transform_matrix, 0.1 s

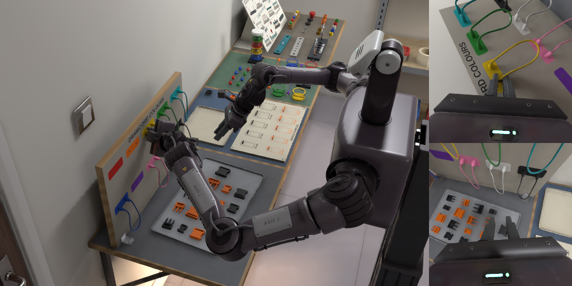R 559 -239 182, 54 20 -82, 33 -94 -1, 24. L 726 -51 281, 74 -56 -37, 1 56 -83, 11. Base. Camera 77 1091 1276, 27 -73 -63, -94 -35 0
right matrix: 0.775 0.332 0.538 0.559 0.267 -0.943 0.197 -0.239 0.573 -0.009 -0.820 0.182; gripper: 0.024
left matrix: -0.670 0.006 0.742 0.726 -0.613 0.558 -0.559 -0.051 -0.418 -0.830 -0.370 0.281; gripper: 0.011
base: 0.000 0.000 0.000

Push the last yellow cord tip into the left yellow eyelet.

right matrix: 0.775 0.332 0.538 0.560 0.267 -0.943 0.197 -0.239 0.573 -0.009 -0.820 0.182
left matrix: -0.670 0.006 0.743 0.726 -0.614 0.558 -0.558 -0.051 -0.418 -0.830 -0.370 0.281; gripper: 0.024
